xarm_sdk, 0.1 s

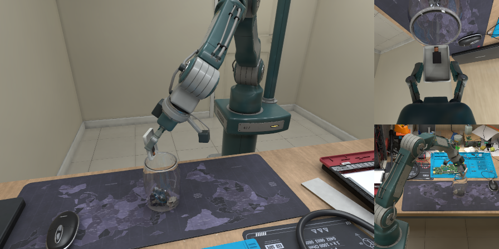R 461 -419 945, -20 -53 -83, 94 -35 0, 49. Camera 964 -401 1232, -89 12 -44, 14 99 0
arm.set_servo_cartesian([460.9, -418.6, 944.9, 179.7, 34.4, 69.2])
arm.set_gripper_position(600)

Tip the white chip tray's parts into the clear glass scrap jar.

arm.set_servo_cartesian([463.3, -411.7, 944.2, 179.8, 43.6, 69.2])
arm.set_gripper_position(508)
